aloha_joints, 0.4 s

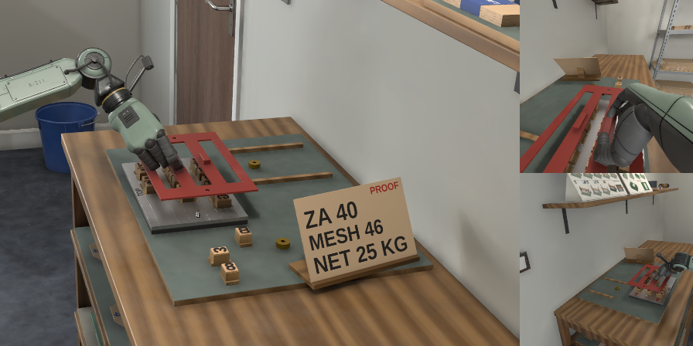R joints 0 -14 117 -45 -80 115, 483 -154 94, 58 -13 -80, -23 -97 0, 20, tips 22 28 129, 23 82 131, 8 54 76, -14 52 68. Torso joints 777. Base. Camera -223 -1646 819, 47 78 -41, 87 -50 5
[-0.001, -0.237, 2.034, -0.783, -1.392, 2.003, 0.17, 0.022, 0.028, 0.129, 0.023, 0.082, 0.131, 0.008, 0.054, 0.076, -0.014, 0.052, 0.068, 0.777, 0.000, 0.000, 0.000]

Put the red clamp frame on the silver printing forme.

[-0.041, -0.278, 2.036, -0.805, -1.393, 2.057, 0.04, 0.024, 0.044, 0.123, 0.026, 0.065, 0.124, 0.008, 0.054, 0.076, -0.014, 0.051, 0.068, 0.777, 0.000, 0.000, 0.000]
